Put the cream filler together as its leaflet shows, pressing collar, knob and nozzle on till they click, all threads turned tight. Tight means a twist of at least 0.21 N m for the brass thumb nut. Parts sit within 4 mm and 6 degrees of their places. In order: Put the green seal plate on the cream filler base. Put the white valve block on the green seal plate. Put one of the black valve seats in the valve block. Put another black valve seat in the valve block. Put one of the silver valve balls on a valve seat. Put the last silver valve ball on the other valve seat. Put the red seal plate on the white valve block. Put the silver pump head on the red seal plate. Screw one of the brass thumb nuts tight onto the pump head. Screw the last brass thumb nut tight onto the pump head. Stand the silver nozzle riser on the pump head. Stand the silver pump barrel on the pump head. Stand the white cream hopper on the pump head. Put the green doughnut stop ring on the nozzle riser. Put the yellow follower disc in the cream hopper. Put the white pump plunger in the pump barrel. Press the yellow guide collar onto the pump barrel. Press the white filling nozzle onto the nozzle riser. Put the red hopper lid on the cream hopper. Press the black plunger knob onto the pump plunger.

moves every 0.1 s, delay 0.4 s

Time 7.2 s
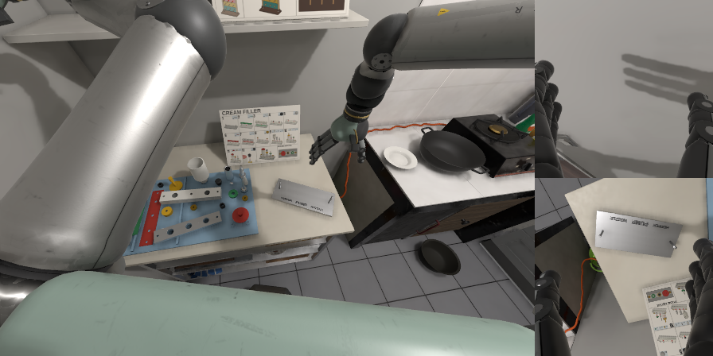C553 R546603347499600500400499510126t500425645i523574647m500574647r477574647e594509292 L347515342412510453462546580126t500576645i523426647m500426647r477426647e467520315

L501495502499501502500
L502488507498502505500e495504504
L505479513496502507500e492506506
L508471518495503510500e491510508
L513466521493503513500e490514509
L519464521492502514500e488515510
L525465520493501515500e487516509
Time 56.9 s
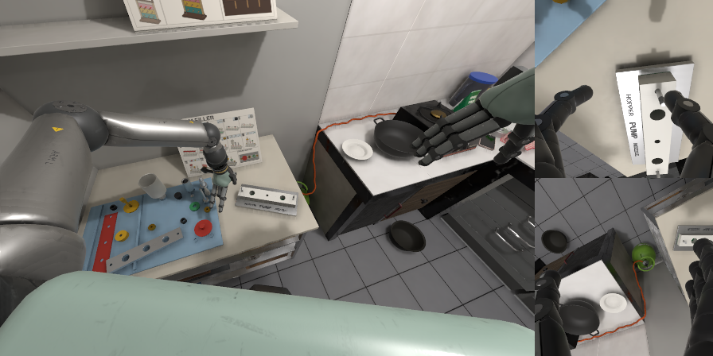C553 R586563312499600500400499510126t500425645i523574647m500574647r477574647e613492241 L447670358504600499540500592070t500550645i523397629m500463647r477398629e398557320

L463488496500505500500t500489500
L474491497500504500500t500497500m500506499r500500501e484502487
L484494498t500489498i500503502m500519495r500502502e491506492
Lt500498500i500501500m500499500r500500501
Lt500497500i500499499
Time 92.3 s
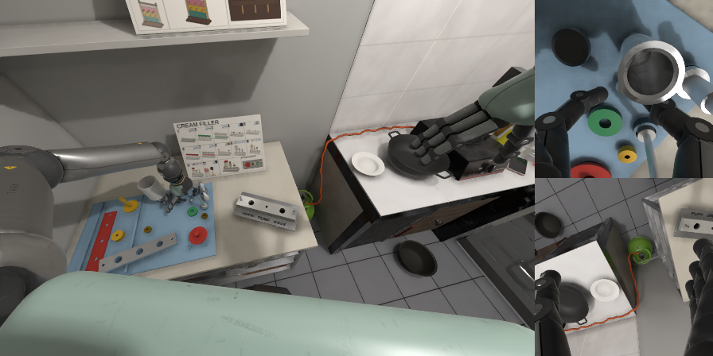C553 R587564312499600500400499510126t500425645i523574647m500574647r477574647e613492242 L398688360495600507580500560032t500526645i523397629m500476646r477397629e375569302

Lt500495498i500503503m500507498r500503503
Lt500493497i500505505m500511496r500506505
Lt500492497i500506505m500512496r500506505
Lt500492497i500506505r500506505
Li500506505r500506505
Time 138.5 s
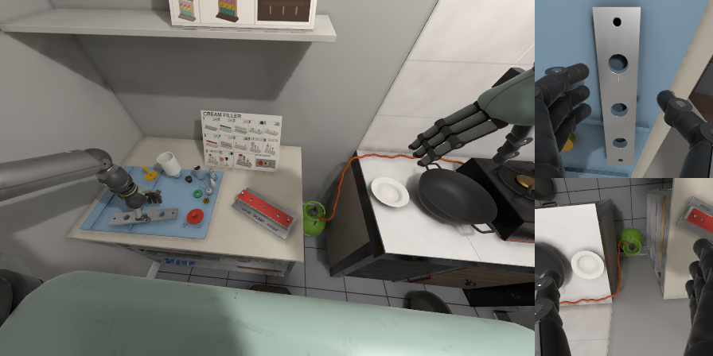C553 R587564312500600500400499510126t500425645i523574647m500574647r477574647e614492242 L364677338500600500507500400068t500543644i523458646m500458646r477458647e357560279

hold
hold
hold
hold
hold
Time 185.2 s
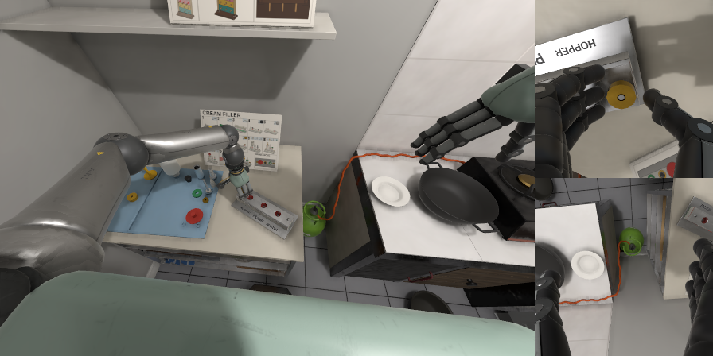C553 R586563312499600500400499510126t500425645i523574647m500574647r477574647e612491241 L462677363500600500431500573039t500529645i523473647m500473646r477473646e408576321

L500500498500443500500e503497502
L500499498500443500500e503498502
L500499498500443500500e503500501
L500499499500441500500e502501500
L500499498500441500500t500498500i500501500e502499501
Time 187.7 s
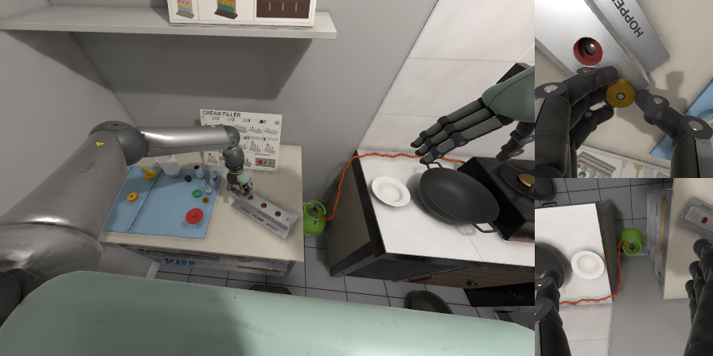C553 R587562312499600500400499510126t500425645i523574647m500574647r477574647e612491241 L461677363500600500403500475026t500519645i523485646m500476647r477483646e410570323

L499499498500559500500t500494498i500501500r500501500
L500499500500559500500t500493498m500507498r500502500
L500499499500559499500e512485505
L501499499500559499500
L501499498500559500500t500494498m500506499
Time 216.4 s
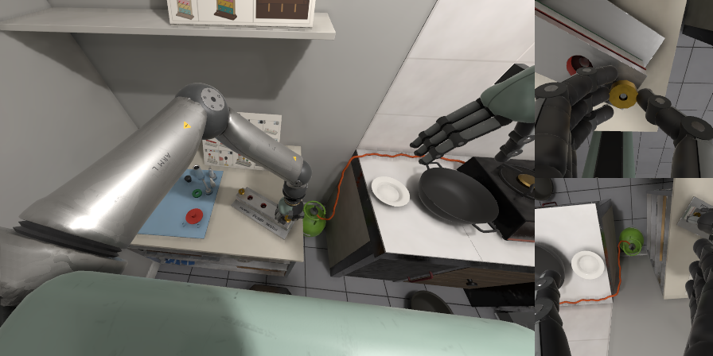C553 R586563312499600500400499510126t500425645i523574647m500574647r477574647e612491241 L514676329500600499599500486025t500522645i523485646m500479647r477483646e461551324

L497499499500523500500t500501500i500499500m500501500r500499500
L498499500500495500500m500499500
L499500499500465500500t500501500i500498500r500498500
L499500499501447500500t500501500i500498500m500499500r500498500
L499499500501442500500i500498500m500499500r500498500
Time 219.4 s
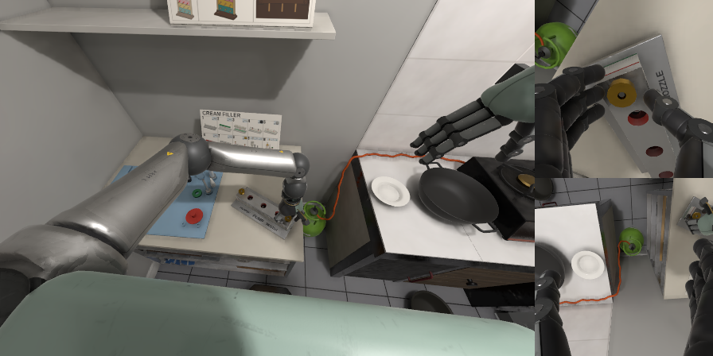C553 R586563312499600500400499510126t500425645i523574647m500574647r477574647e612491241 L514677329500600499419499441039t500529645i523473647m500473647r477473647e446578324

L499499499500498500500t500494498i500502499m500504498r500503499
Lt500488495i500504498m500507497r500505497
Lt500487495i500505498m500509497r500506498
L499499499500505500500m500509497e502493502
L499499500500525500500t500485495i500505499m500513497r500505499e505482505
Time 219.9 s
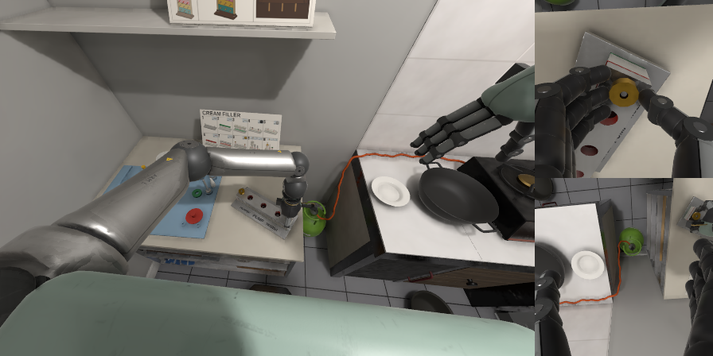C553 R586563312499600500400499510126t500425645i523574647m500574647r477574647e612491241 L514676329500600500480500402028t500524645i523479647m500478647r477480647e445583322

L499499500500547500500t500487495
L499499500500557499500t500487496e506480505
L499499500500558499500t500490497m500512497
L499499500500558500500t500492498i500499501m500511498r500499501
L499499500500558500500t500495498i500497501m500509497r500497501
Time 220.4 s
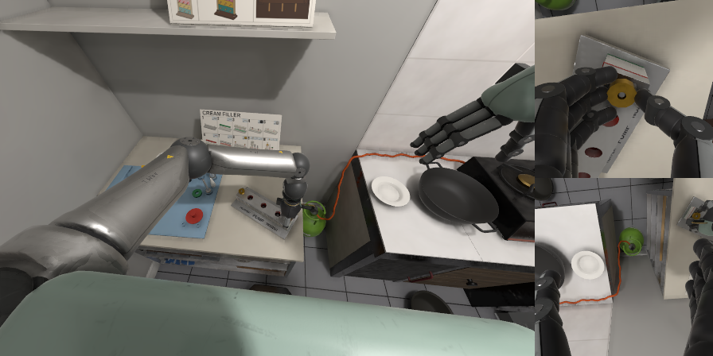C553 R586563312499600500400499510126t500425645i523574647m500574647r477574647e612491241 L514677329499600500465499406024t500519644i523485644m500478647r477487645e446579323

L499499500499558500500t500497499i500496501m500509498r500496501
L499499499499559500500t500499499i500496501m500508498r500496501
L499500499500559500500t500499500
L498500499500558500500t500497499m500510497r500499500e512482500
L497499499500558500500t500494498i500501500r500501500
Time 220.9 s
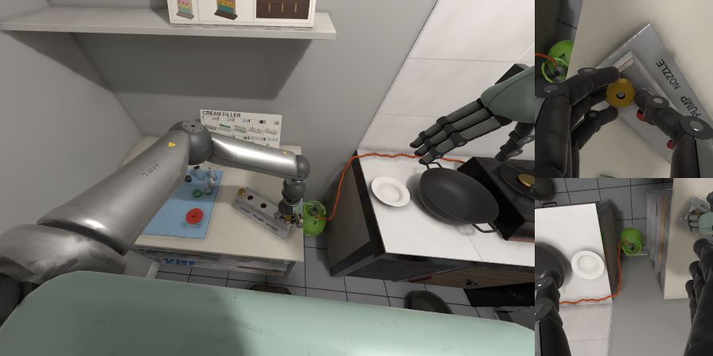C553 R586563312499600500400499510126t500425645i523574647m500574647r477574647e612491241 L514677329500600500403500477025t500519644i523487645m500477648r477488644e449570325

L497499499500558500500m500510497
L497500499500558500500t500493498i500502500r500502500e516481498
L497500499500558500500m500511497
L497499499500558500500
L497499499500556500500t500495499m500508498
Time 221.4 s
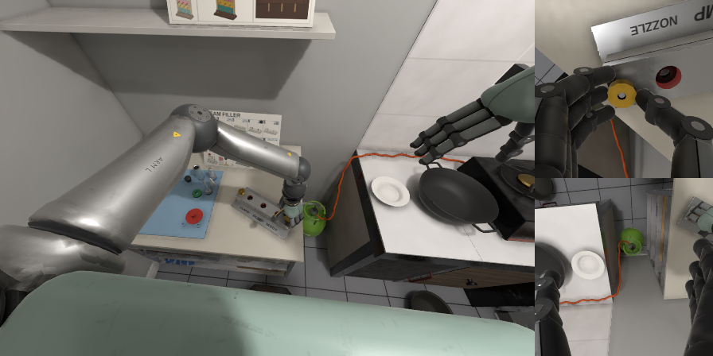C553 R586563312499600500400499510126t500425645i523574647m500574647r477574647e612491241 L514677329500600500446500584025t500520644i523483646m500478647r477485645e453561326

L497499499501557500500t500496499i500499500r500499500e506495498
L497500500501556500500t500496499e499503501
L497500500500556500500t500496499m500507499r500498501e499503501
L497499500500555500500t500496499i500499501e500502500
L497500500500555500500i500499500m500507498e501501500
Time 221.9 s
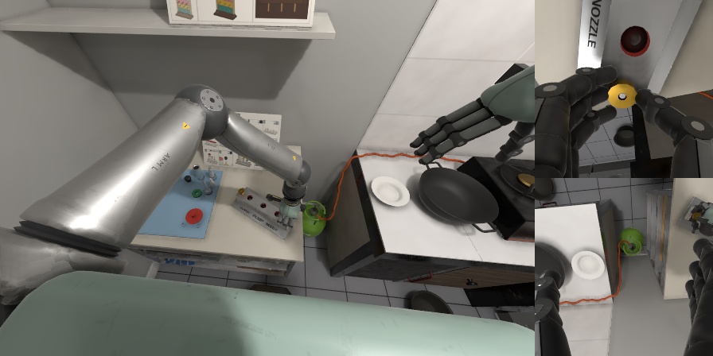C553 R586563312499600500400499510126t500425645i523574647m500574647r477574647e612491241 L514677329500600499549500587025t500521645i523485646m500478647r477486645e461551324

L498500500500556500500m500506498e501502500
L498500500501556500500t500496499i500499500m500505499r500499500e501501500
L498500499501556500500e501500501
L498500499500555500500e499504501
L498500499500554500500t500495498m500505498e496507502
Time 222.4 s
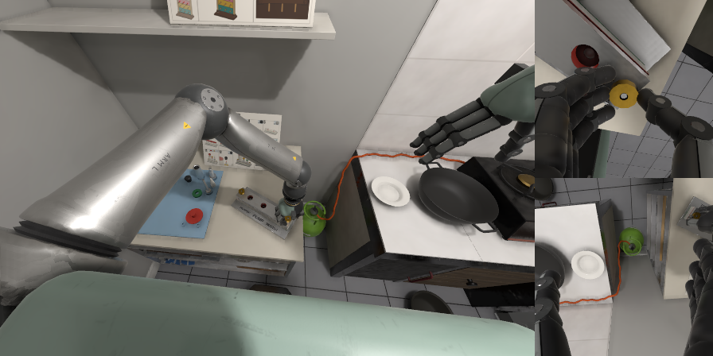C553 R586563312499600500400499510126t500425645i523574647m500574647r477574647e612491242 L514677329500600499600500499025t500522645i523483646m500479647r477484646e461551324

L498500499500545500500t500497499m500503499e498505501
L498500499500525500500t500499500m500501500
L499500499500498500500t500501500m500499500
L499499499500468500500t500501500i500499500r500499500
L499499500500449500500t500502500i500498500m500499500r500498500
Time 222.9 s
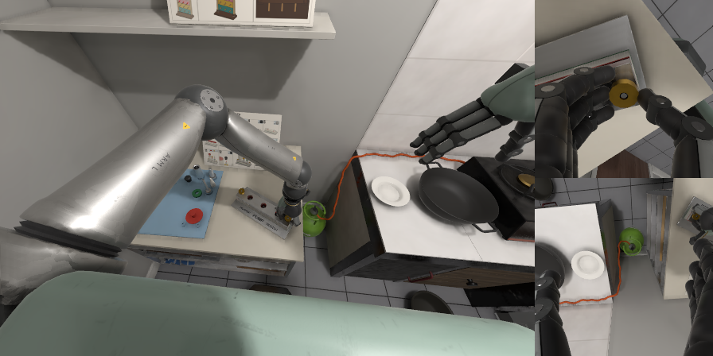C553 R586563312499600500400499510126t500425645i523574647m500574647r477574647e612491241 L514676329500600500548500413026t500522645i523483646m500479647r477484646e460552324

L500500500500443500500t500502500i500498500m500499500r500498500
L500500500501442500500t500505500i500495500m500496500r500495500
L499499500501442500500t500506499i500493500m500494499r500491500
L499499500500441500500t500504499i500493500m500496499
L499499499500442500500t500501500
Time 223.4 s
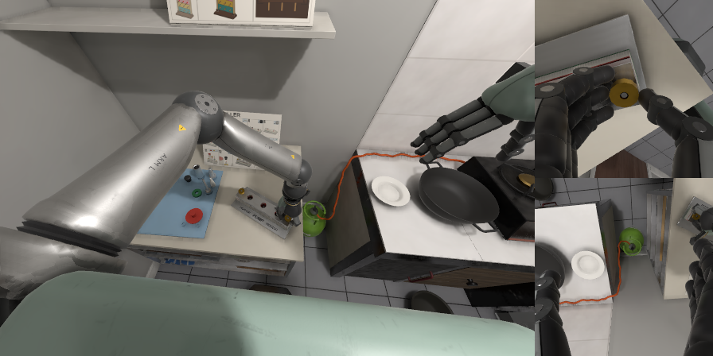C553 R586562312499600500400499510126t500425645i523574647m500574647r477574647e612491241 L514676329500600500567500425029t500524645i523482646m500478647r477483646e457556325

L499499499501442500500
L499500500501441500500
L499500500500441500500
L499499499500442500500
L498499499500441500500
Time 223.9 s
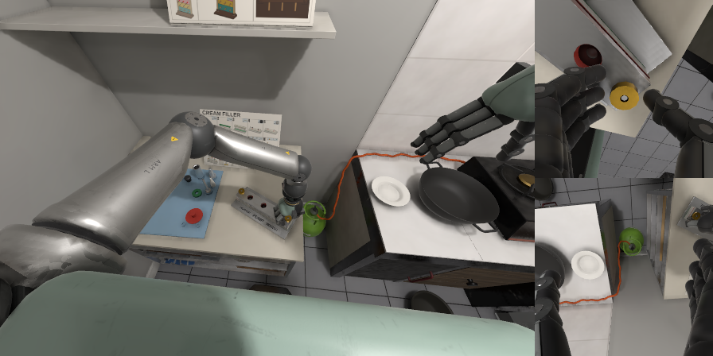C553 R586562312499600500400499510126t500425645i523574647m500574647r477574647e612491241 L514676329500600499596500527039t500529645i523474646m500473647r477474646e450567325

L498499499500444500500e498511497
L498499499500444500500e501503499
L499499499501445500500e501502499
L498500499500444500500e502500500
L498500498500444500500e501500500
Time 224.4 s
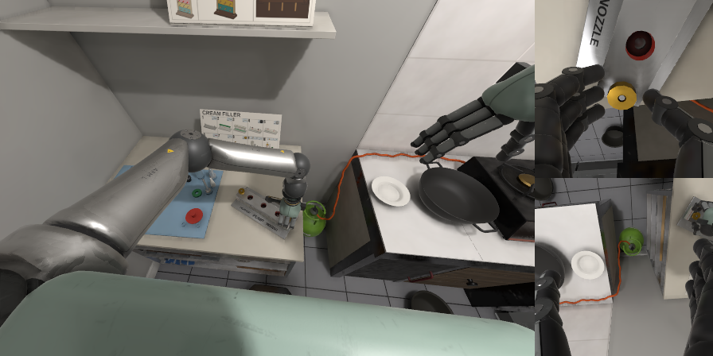C553 R586562312499600500400499510126t500425645i523574647m500574647r477574647e612491241 L514676329500600500518500598039t500529645i523473646m500472647r477473646e446577324

L499499499500444500500e502500500
L499499498500444500500e501501499
L499499498500444500500e501502499
L498499498500444500500e501500500
L498499499500445500500e501500500
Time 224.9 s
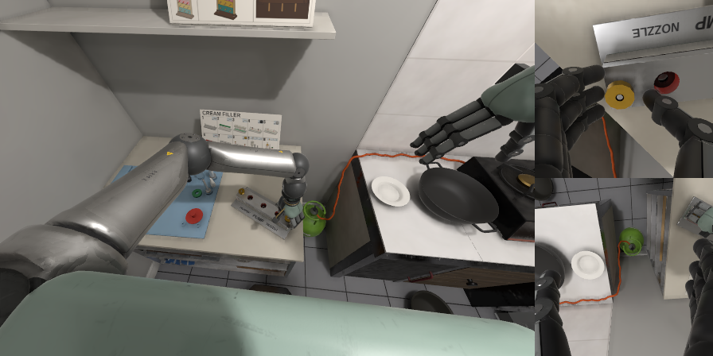C553 R586563312499600500400499510126t500425645i523574647m500574647r477574647e612491241 L514677329500600500423500563039t500529645i523473646m500472647r477473646e446578324

L499499499500444500500e502499500
L499500498500443500500t500499500m500501500
L500499498501443500500t500495500i500503500m500504500r500504500e499510497
L500499498500444500500i500504500m500505500
L500499499500462500500t500495500m500505500r500504500
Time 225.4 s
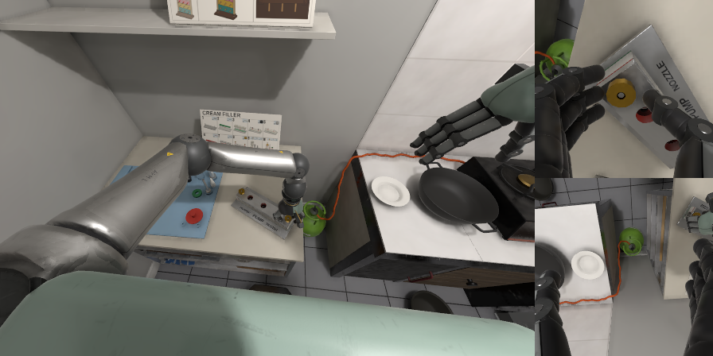C553 R586563312499600500400499510126t500425645i523574647m500574647r477574647e612491241 L514677329500600500407500464039t500529645i523473646m500472647r477473646e446579323

L499499500500484500500t500495500i500504500m500505500r500504500
L499499499i500504500m500505500r500504500
Lt500499500m500501500
L499499499501502500500t500496499i500500501m500502499r500501500
L498499499501520500500t500487496i500504499m500507498r500504499e504484505
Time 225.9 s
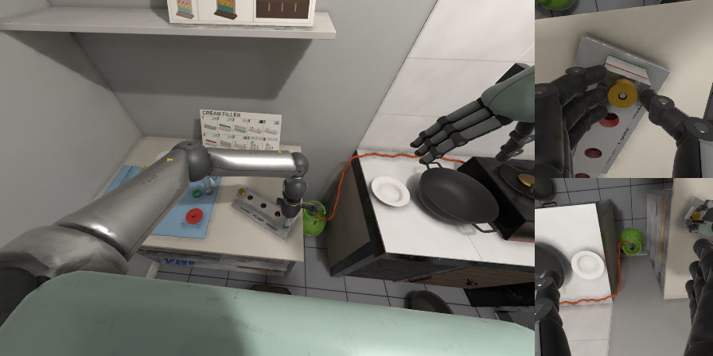C553 R586563312499600500400499510126t500425645i523574647m500574647r477574647e612491241 L514677329500600499477499403030t500524645i523476646m500477647r477477646e445583322

L498500499500543500500t500480492i500508497m500511496r500508497
L498499500499556500500t500483493i500507498r500507498e506480505
L499499501499558500500t500486495m500513497
L500499501500558499500t500490497i500500501m500511498r500500501e507481504
L500498500500557499500t500493498i500498501m500510498r500498501
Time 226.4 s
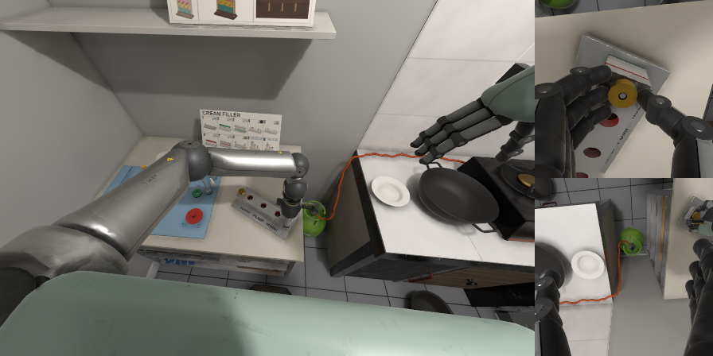C553 R586563312499600500400499510126t500425645i523574647m500574647r477574647e612491241 L514677328500600500468500405026t500521645i523480646m500478647r477481646e446581323

L500499500500558500500t500495498i500497501m500509498r500497501
L500499500500558500500t500497499i500496501m500508498r500497501
L499499499500558500500t500498499i500496501m500507498r500496501
L499499499499559500500
L499499499499559500500m500508498
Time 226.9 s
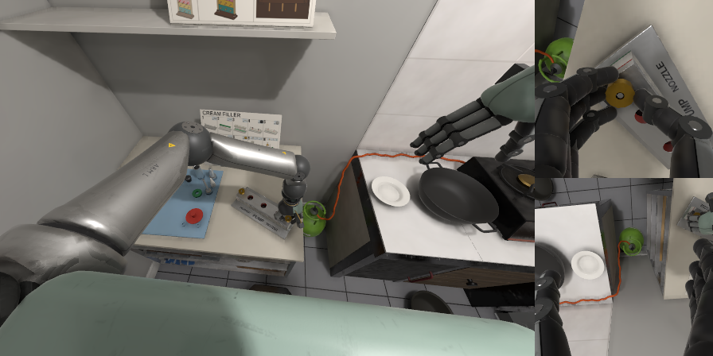C553 R586563312499600500400499510126t500425645i523574647m500574647r477574647e612491241 L514677329500600500401500483025t500518644i523485645m500476647r477486645e448570325

L498499499500560500500t500495499i500500499m500509498r500501500
L498499499500558500500t500493498i500501500m500510498e514481498
L498499499500559500500i500502500
L498499499500557500500i500501500e517480497
L497499499500556500500t500494498m500508498
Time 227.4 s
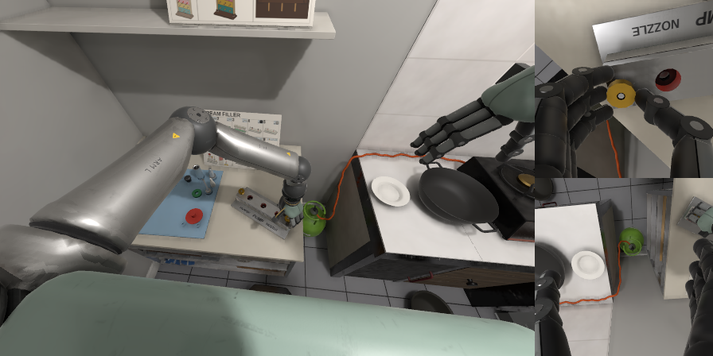C553 R586563312499600500400499510126t500425645i523574647m500574647r477574647e612491241 L514677329500600500442500581026t500520645i523481646m500477647r477482646e453562326

L497499499500556500500t500495498m500507498e508491498
L497499499500556500500t500495499i500499500r500499500e501500500
L497499499500555500500t500496499e501501500
L497499499500555500500e501501500
L497499499500557500500t500494498e500501501
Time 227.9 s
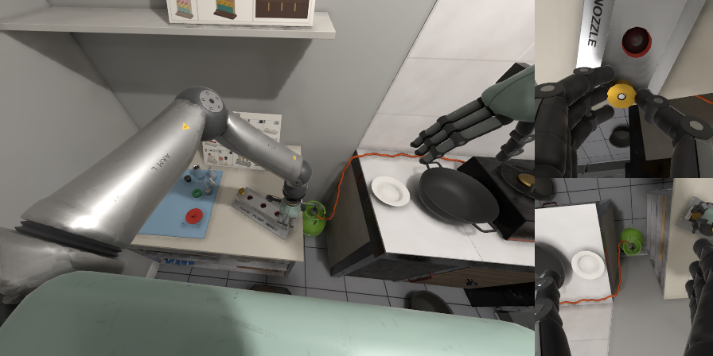C553 R586562312499600500400499510126t500425645i523574647m500574647r477574647e612491241 L514677329500600500546500589025t500520645i523483646m500477647r477484646e461551324

L497499499500556500500e499502501
L497499500500556500500t500493498e501500500
L497499500500556499500t500492498e500499500
L497499499500555499500r500501500e497503501
Re499499502 L498499499501555500500e492512503
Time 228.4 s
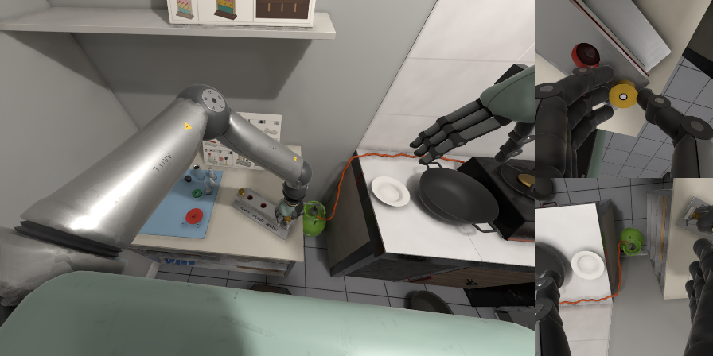C553 R586563312499600500400499510126t500425645i523574647m500574647r477574647e612491241 L515677329500600499600500503026t500522645i523482646m500479647r477483646e461551324

L498499500501548500500t500495498m500504499
L497499500500530500500t500499500m500501500r500499500e501500500
L498499500500505500500t500501500m500501500
L499499500500474500500t500501500i500499500m500499500r500498500
L499499500500451500500t500501500i500498500r500498500
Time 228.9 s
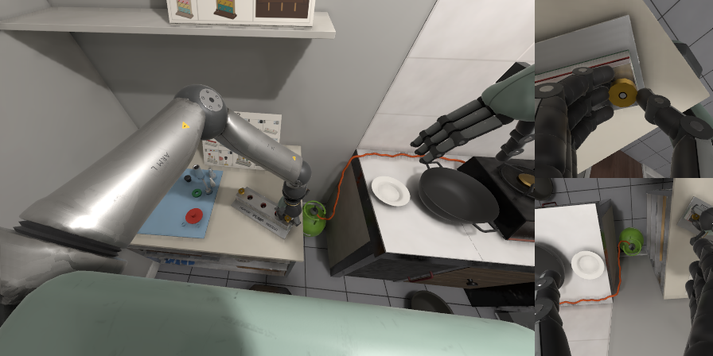C553 R586562312499600500400499510126t500425645i523574647m500574647r477574647e611491241 L514677329500600500552500415026t500521645i523482646m500478647r477483646e459552324

L500500500500442500500t500501500i500498500m500498500r500498500
L500500500501440500500t500504500i500496500m500496500r500496500
L499499500501441500500t500507499i500493500m500495499r500493500
L499499499500442500500i500494501
L499499499500442500500t500503499m500499500r500495501
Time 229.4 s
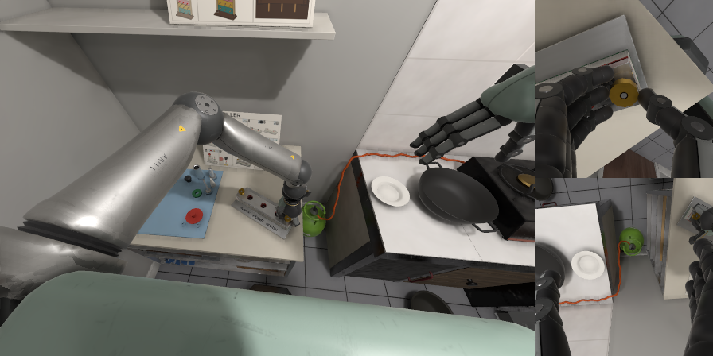C553 R586563312499600500400499510126t500425645i523574647m500574647r477574647e612491241 L514677329500600500562500422029t500523646i523481646m500477647r477482646e456556325

L499499500500442500500
L499500500501442500500t500499500i500499500
L499500499501442500500
L499499499500442500500
L498499500500442500500
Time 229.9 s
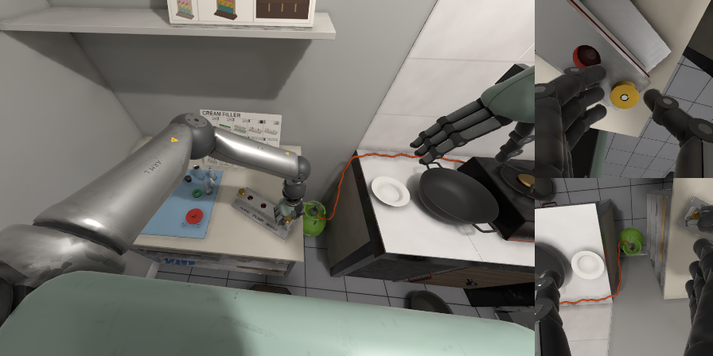C553 R586563312499600500400499510126t500425645i523574647m500574647r477574647e612491241 L514677329500600500597500523040t500530645i523474646m500473646r477475646e450568325

L498499500500443500500e498513497
L498499499500444500500e501503499
L498500498500445500500e502500500
L499499498500445500500e502500500
L499499498500444500500e501500500
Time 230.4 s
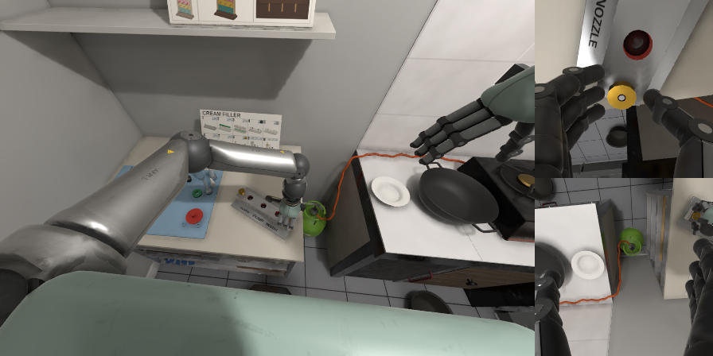C553 R586563312499600500400499510126t500425645i523574647m500574647r477574647e612491241 L514677329500600500522500597038t500529645i523473647m500473647r477473647e446578324

L499499499500444500500e500502499
L498500499500444500500e501502499
L498499498500444500500e501500500
L499499498500444500500e502497501
L499499498500444500500e502499500
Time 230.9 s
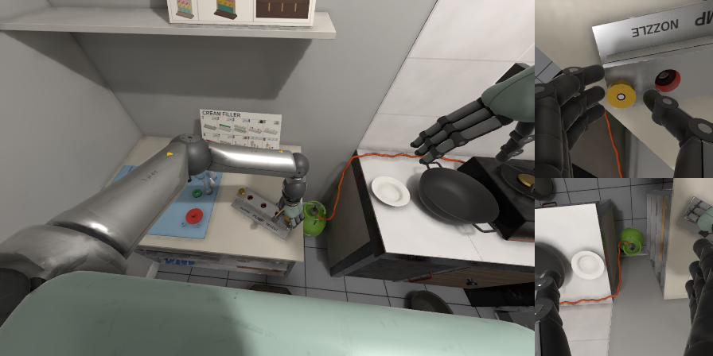C553 R586563312499600500400499510126t500425645i523574647m500574647r477574647e612491241 L514677329500600500426500567038t500529645i523473647m500473647r477473647e446579323

L499499499500444500500e502500500
L499499499500445500500m500501500r500501500e501500500
L499499499500443500500t500496500i500504500m500505500r500504500e501500500
L500499498501443500500t500495500i500505500m500506500r500505500
L499500498501456500500t500495500i500505500m500506500r500505500
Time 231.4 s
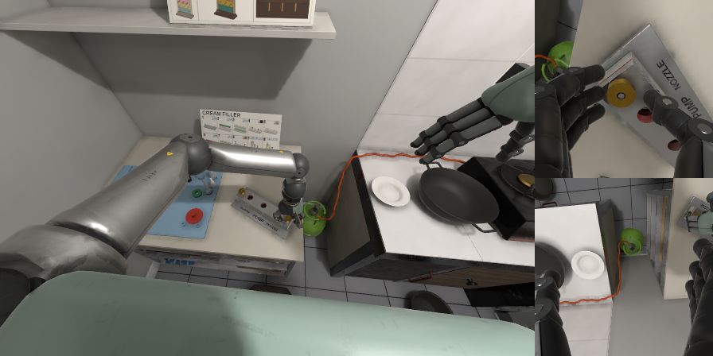C553 R586563312499600500400499510126t500425645i523574647m500574647r477574647e612491241 L514677329500600500406500467038t500529645i523473647m500473647r477473647e446579323

L499499499500481500500t500495500i500505500m500502500r500505500
Lt500499500i500501500m500502499r500501500
Lt500493498i500502499m500505498r500503499
Lt500489496i500504498m500507497r500504498
L499499499500515500500t500493498i500502499m500505499r500502499e504488503
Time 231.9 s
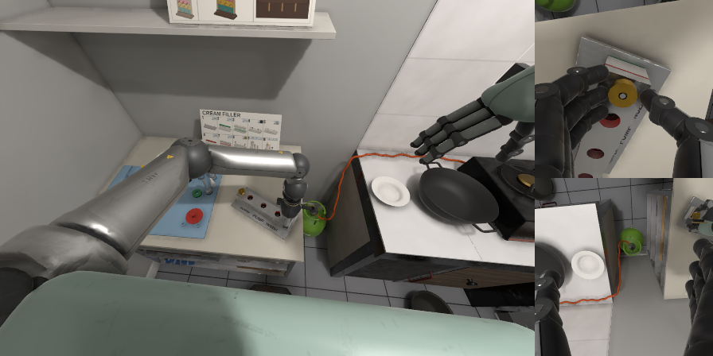C553 R586563312499600500400499510126t500425645i523574647m500574647r477574647e612491241 L514677329500600500476500403030t500525645i523477646m500477647r477478647e445581323

L499499499500539499500t500493498i500503500m500507499r500503500e507478506
L499499500500554499500m500508498r500502500
L499499500500558500500t500492498i500503500m500510498r500503500e508480504
L499499500500558500500t500491497m500510497r500502499
L498499499500557500500t500489496i500503499m500511497r500503499
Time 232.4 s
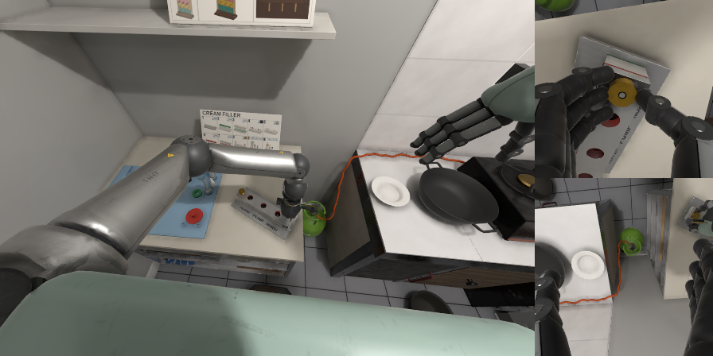C553 R586563312499600500400499510126t500425645i523574647m500574647r477574647e612491241 L514677329500600500462500407026t500521644i523482645m500478647r477482645e446580323

L498499499500556500500m500512497
L499499499499558500500t500491498m500511498
L499499499499559500500t500493498i500500501m500511497
L499499499500559500500t500494498m500510497r500499500
L499499498500559500500t500496499i500498501m500509498r500498501e514482499
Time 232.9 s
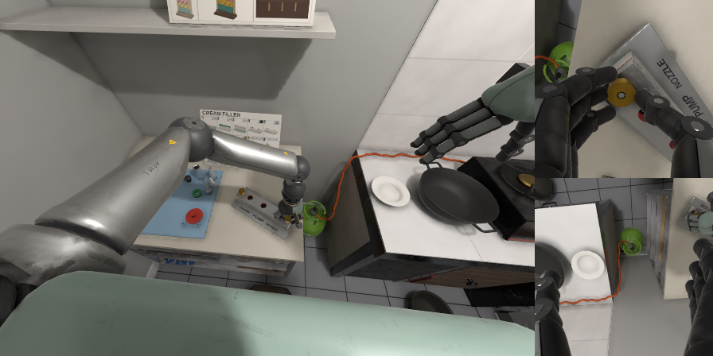C553 R586563312499600500400499510126t500425645i523574647m500574647r477574647e612491241 L514677329500600500401500490025t500519644i523485645m500477647r477486645e449569325

L498499498500558500500t500498499i500497500r500497501
L498499499500559500500t500499499m500508498e516480497
L497499499500560500500t500499499m500507498
L497499499500559500500t500497499m500508498
Re500501503 L497499499500556500500t500494498i500501500m500509497r500501500e507495498
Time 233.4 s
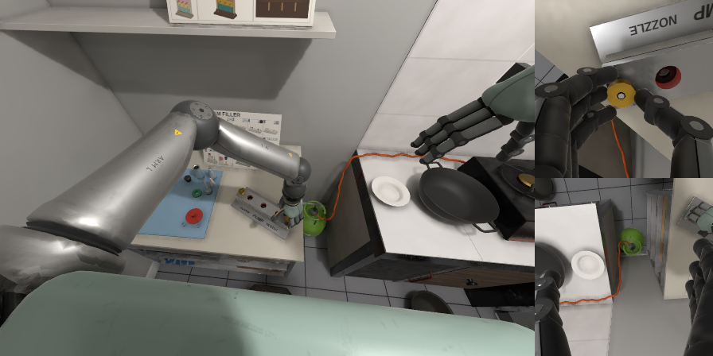C553 R586562312499600500400499510126t500425645i523574647m500574647r477574647e612491241 L514676329500600500446500584026t500520645i523485646m500477648r477486645e454559325

L499499500500556500500t500490497i500503499m500510497r500502499e503499500
L499499499500556500500e503500499
L499499499500556500500e503500499
L499499498500555500500t500492498i500500501m500508498e501501500
L499499497500555499500r500500501e500501500
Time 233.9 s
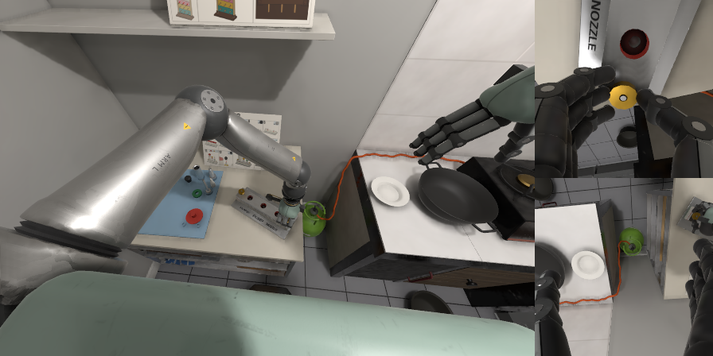C553 R586563312499600500400499510126t500425645i523574647m500574647r477574647e612491242 L514677329500600500552500586025t500522645i523483645m500479647r477485646e460552324

L499499495499556499500e498503501
L498499495500556500500t500493498i500499500m500507498r500499501e499503501
L497500496500557500500t500494498m500506498e501501500
L497500498500556500500t500496498i500498500m500505498r500498500e502499500
L497499499500556500500t500496499
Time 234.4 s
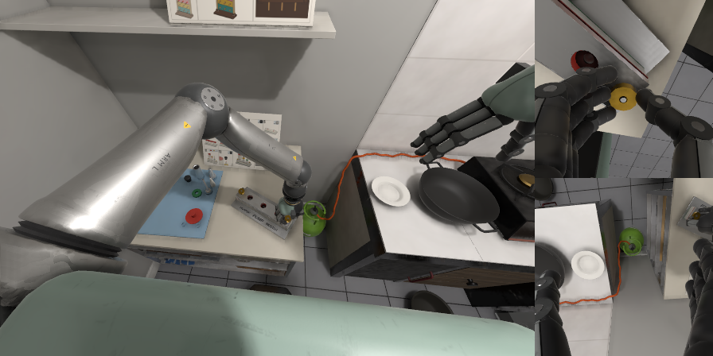C553 R586563312499600500400499510126t500425645i523574647m500574647r477574647e612491241 L514677329500600500600500497024t500521645i523485646m500480647r477486645e461551324

L498499500500554500500t500497499i500498500m500505499
L499499500500534500500t500495499i500499500
L500499499500512500500t500492498i500501500m500507499r500501500
Lt500491497m500507498
Lt500491497i500502499m500508497r500502499
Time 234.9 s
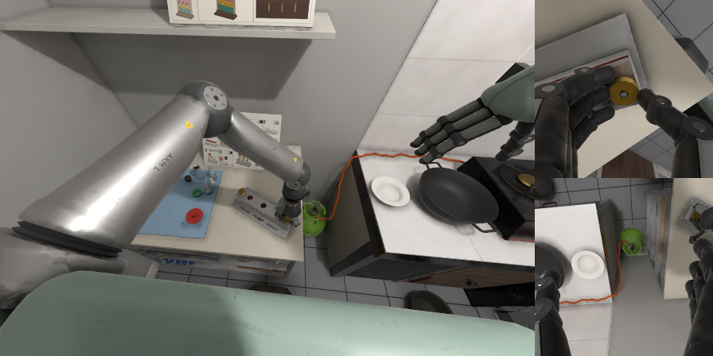C553 R586563312499600500400499510126t500425645i523574647m500574647r477574647e612491241 L514677329500600500545500411025t500522645i523483646m500479647r477484646e462549324

Lt500494498i500501500m500506498r500501500e496504502
Lt500498500m500502500
Lt500501500i500499500m500500501r500499500e496505502
Lt500501500i500498500m500499500r500498500
Lt500501500i500497500r500497500
